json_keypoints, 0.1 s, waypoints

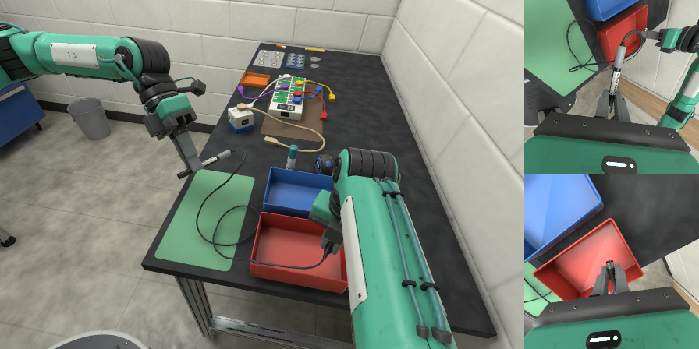R 720 -209 86, 0 0 -100, 31 -95 0, 13. L 565 39 213, -1 -69 -73, 9 -73 68, 11. Camera 424 -307 552, 48 52 -71, 76 -64 5
{"right": {"points": [720.2, -208.9, 206.3, 714.7, -193.3, 86.2, 725.0, -225.1, 86.3]}, "left": {"points": [565.8, 121.6, 300.6, 565.9, 28.3, 223.6, 563.3, 50.5, 202.7]}}

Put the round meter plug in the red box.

{"right": {"points": [719.6, -218.8, 182.1, 718.1, -209.7, 62.0, 720.6, -229.5, 62.2]}, "left": {"points": [571.6, 113.8, 300.5, 571.2, 18.7, 226.6, 570.6, 32.5, 211.6]}}
